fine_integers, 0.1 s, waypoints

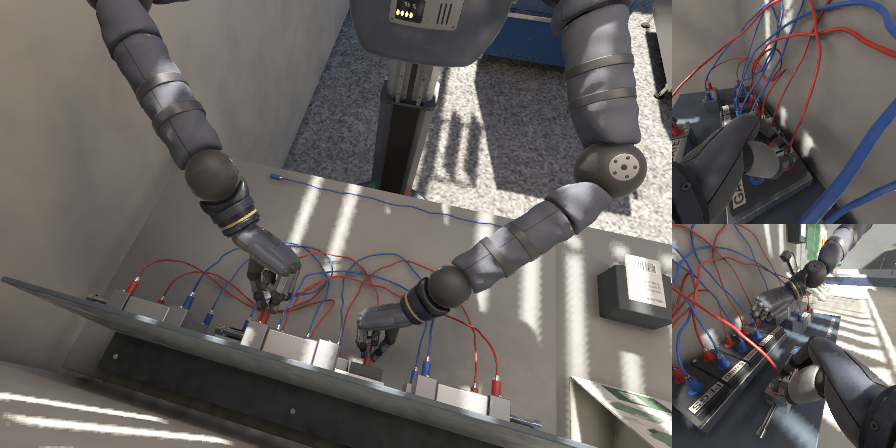R 636 -143 256, 75 1 -66, -14 98 -15, 0, tips 20 36 125, 16 54 126, 6 45 64, -10 42 57, -22 41 52. L 637 34 64, 74 -4 -67, 19 97 15, 0, tips 20 -40 124, 17 -58 127, 7 -45 63, -10 -43 56, -22 -42 51. Base. Camera 780 11 848, -46 -13 -88, -24 97 -1
63586,-14326,25616,-2405,22796,-994,0,1995,3612,12463,1618,5394,12627,608,4497,6430,-969,4247,5730,-2201,4111,5207,63682,3447,6431,3045,22860,797,0,1960,-4028,12402,1663,-5784,12655,664,-4492,6284,-976,-4269,5606,-2183,-4175,5114,0,0,0

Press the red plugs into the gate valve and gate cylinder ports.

64194,-14628,26086,-2199,22659,-1063,0,1575,4446,12202,1791,4192,12235,610,4497,6442,-992,4163,5732,-2176,4107,5216,64869,3546,7563,2867,22620,855,0,1630,-4863,12095,1795,-4517,12186,663,-4491,6270,-985,-4291,5587,-2151,-4180,5125,41,0,1
